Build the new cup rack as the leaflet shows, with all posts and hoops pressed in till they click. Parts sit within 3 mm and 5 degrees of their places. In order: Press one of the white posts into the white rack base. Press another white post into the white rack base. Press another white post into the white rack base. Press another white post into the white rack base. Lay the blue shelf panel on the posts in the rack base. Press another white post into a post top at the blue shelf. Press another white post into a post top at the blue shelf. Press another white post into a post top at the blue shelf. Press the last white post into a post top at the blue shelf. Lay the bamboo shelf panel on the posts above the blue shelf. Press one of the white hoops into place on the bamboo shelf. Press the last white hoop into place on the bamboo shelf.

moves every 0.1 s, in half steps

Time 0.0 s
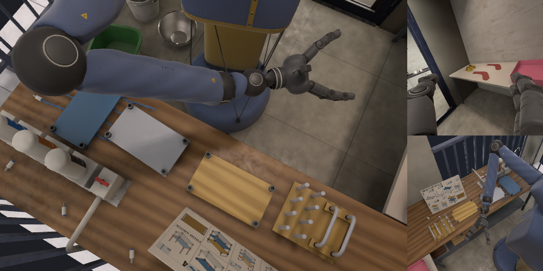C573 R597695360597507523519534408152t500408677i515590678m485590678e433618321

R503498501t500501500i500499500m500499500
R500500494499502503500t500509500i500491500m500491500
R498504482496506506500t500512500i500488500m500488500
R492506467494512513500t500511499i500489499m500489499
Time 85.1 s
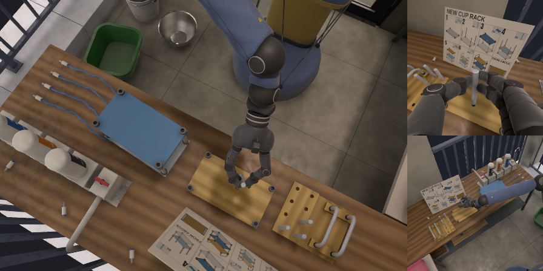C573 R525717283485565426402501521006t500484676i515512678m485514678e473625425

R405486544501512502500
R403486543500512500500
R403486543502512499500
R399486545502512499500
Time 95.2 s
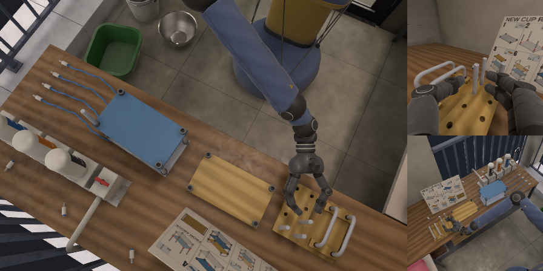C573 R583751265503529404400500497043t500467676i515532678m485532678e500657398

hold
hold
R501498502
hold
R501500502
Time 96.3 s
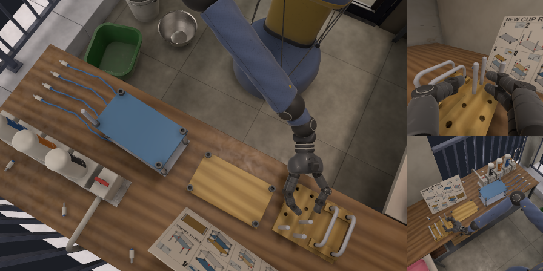C573 R582751265503528404400500497043t500467676i515532678m485532678e500657398

R505500477
R504500469t500504500i500495500m500495500
R505500466t500504500i500495500m500495500
R505500473t500504500i500495500m500495500
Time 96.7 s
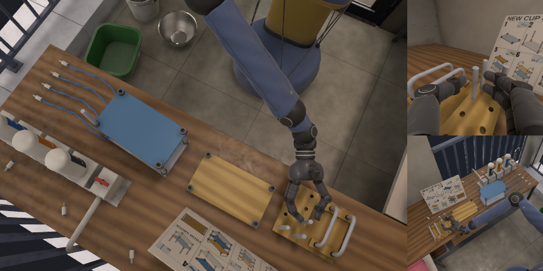C573 R582752259503528404400500497032t500472676i515526678m485526678e503659397

R504500482t500504500i500495500m500495500
R501500491t500504500i500495500m500495500
Rt500504500i500495500m500495500
Rt500504500i500495500m500495500
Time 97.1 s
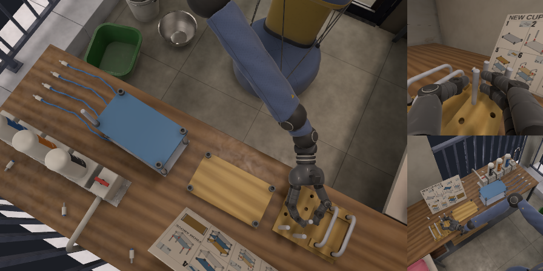C573 R583752256503528404400500497021t500477676i515520678m485520678e504660396

Rt500504501i500495500m500495500
Rt500504501i500495500m500495500
Rt500505500i500495500m500495500
Rt500506500i500495500m500495500
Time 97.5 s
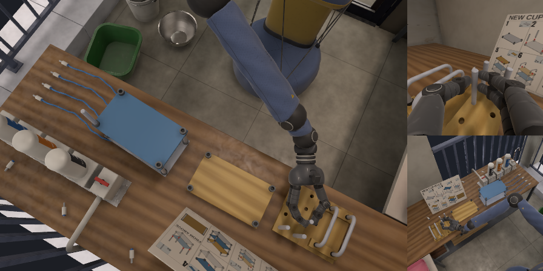C573 R583752256503528404400500497011t500481677i515515678m485515679e504660396

Rt500501500i500498500m500500499
Rt500513495i500491496m500490496
Rt500524487i500482491m500481491
Rt500533481i500475487m500474487
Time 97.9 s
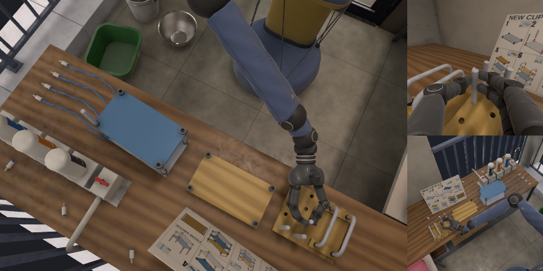C573 R583752256503528404400500497007t500484677i515513678m485514678e504660396

Rt500531482
R503494501t500530483i500474487m500473487
R503482501
R501468502
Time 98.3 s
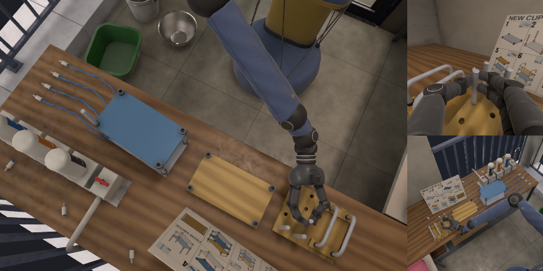C573 R583751256503528404400500497006t500485676i515513678m485514678e504660396

R489454506506502500500
R472448512515504501500
R447444519524506502500
R425448527530510500500
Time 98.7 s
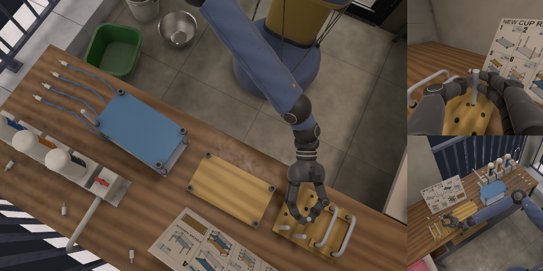C573 R576741258501537407400500499006t500485676i515513678m485514678e497653400

R411450532534510501500
R408456533536510500500
R403458532533512499500
R405462532527512499500
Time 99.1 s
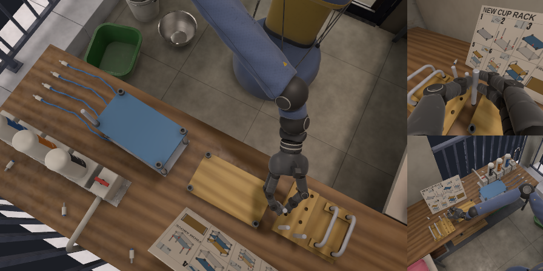C573 R556733266495558419400501507006t500485676i515513678m485514678e486643408

R403464532516510498500
R406468534506510500500e451476541
R405468536503512501500e450476545
R408466535501510502500e450480545
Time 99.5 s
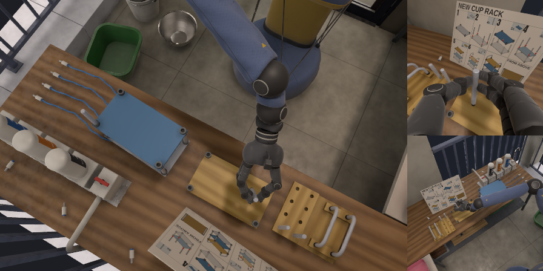C573 R535726274489564424401501514006t500485676i515513678m485514678e475636418

R406468534500510500500e447484549
R406468534500510500500t500529484
R404468534500510500500
R408468535500510500500
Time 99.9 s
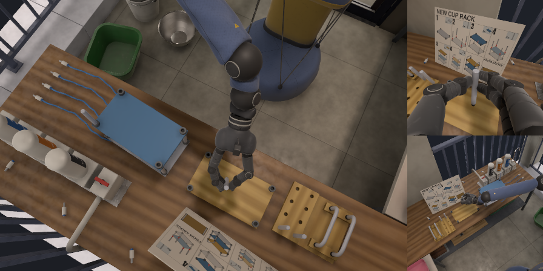C573 R514719281484563424402501521006t500485676i515513678m485514678e464632430

R406466534501510502500
R406466535496510501500
R407470537484510503500
R406472535473510508500e439514568
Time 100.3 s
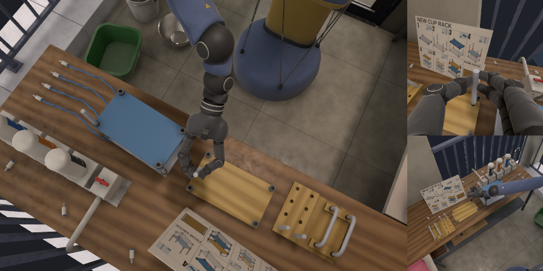C573 R492713289478559422404501528006t500485676i515513678m485514678e452631444

R406476535468510511500
R411478536468510511500
R415488535470510511500
R425498529474508509500
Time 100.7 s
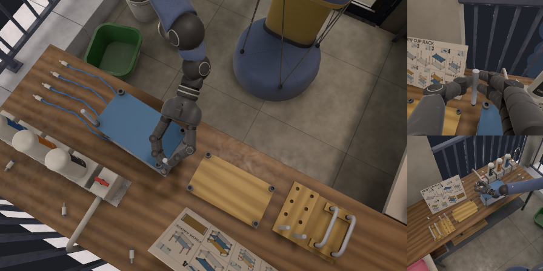C573 R472708297468538414406501535006t500485676i515513678m485514678e440636459

R452512519481506507500
R476518511487504505500
R494512502
hold
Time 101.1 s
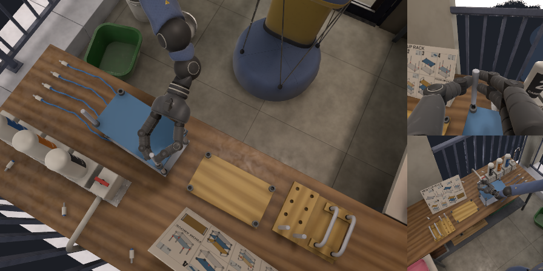C573 R464711299464529411408501538006t500485676i515513678m485514678e436641464

hold
hold
hold
hold
R504496501
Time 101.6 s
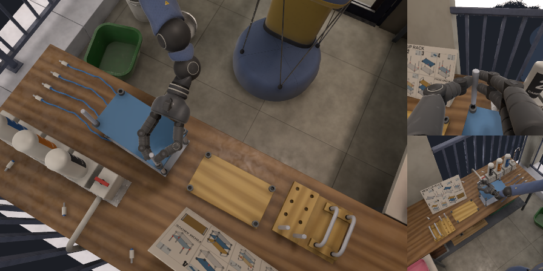C573 R464711299464529411408501538006t500485676i515513678m485514678e436641464

hold
hold
R504496501
hold
Rt500528485i500473486
